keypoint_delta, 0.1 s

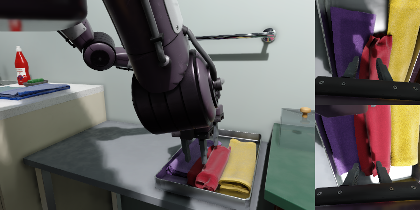R 98 321 620, 12 99 0, 86 -10 -50, 40. L 158 319 733, 11 99 -8, 86 -14 -49, 40. Base. Camera 1104, -1 25 97, 100 4 0

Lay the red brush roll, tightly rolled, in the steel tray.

R493500497505502492505498493 L498498510513495496514502495 B500500500
